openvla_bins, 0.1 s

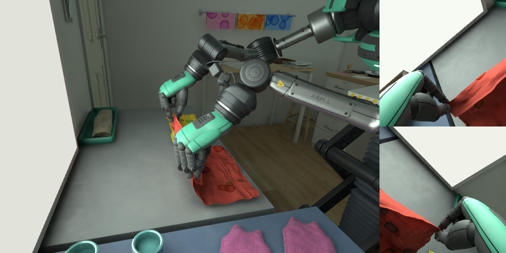R -49 -26 679, -6 85 52, -98 6 -21, 0, tips 15 38 125, 17 52 126, 7 45 62, -10 43 56, -22 42 51. L 6 94 472, -2 92 39, 98 -7 21, 0, tips 15 -39 126, 17 -52 126, 6 -44 67, -10 -42 59, -21 -40 53. Base. Camera 1089, 2 -92 -39

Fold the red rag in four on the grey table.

128 128 128 128 128 128 0 128 128 128 128 128 128 128 128 128 128 128 128 128 128 128 128 128 128 128 128 128 0 128 128 128 128 128 128 128 128 128 128 128 128 128 128 128 128 128 128
